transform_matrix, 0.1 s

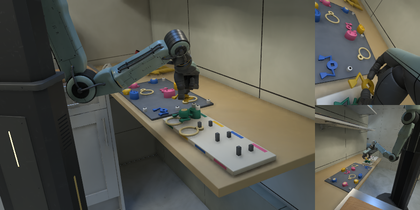R 318 -373 85, -1 -1 -100, 100 -7 -1, 14, tips 23 33 129, 24 78 131, 8 54 76, -13 52 68. Base. Camera -778 -619 493, 89 29 -36, 28 -96 -8
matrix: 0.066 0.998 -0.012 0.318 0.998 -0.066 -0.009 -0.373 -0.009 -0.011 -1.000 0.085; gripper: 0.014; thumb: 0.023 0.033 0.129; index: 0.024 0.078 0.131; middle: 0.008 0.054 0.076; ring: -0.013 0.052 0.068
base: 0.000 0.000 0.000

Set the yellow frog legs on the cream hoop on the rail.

matrix: 0.212 0.977 -0.031 0.271 0.977 -0.213 -0.014 -0.400 -0.020 -0.028 -0.999 0.085; gripper: 0.000; thumb: 0.023 0.043 0.125; index: 0.025 0.068 0.126; middle: 0.008 0.053 0.076
